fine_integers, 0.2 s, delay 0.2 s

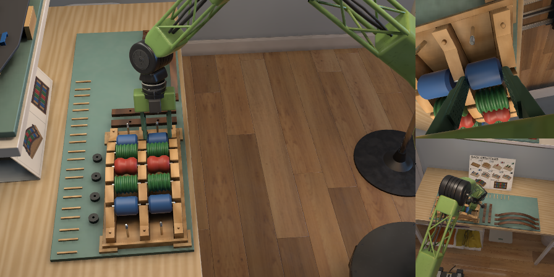R 910 10 869, -8 32 -95, -97 -23 0, 57. Base. Camera 646 1050 2001, 8 -68 -73, -99 -13 1
90981,1003,86901,-22789,18134,3853,5682,0,0,0

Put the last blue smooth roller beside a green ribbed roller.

91010,991,86896,-22780,18119,3843,6698,7,5,-1
